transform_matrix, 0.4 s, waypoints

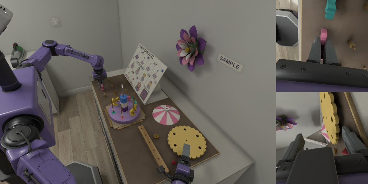R 643 -440 69, 73 66 -18, -13 -12 -98, 94. L 461 290 51, 0 0 -100, 100 -7 0, 13. Camera 280 -686 755, 35 70 -63, 89 -45 -1
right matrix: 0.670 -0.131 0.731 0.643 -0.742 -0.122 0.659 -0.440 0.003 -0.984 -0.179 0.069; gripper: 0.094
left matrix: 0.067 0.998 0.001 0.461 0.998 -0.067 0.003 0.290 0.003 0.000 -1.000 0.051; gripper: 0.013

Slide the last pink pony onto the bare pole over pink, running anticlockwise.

right matrix: 0.670 -0.131 0.731 0.643 -0.742 -0.123 0.658 -0.440 0.004 -0.984 -0.179 0.069
left matrix: 0.067 0.998 0.001 0.461 0.998 -0.067 0.003 0.290 0.004 0.001 -1.000 0.062; gripper: 0.000
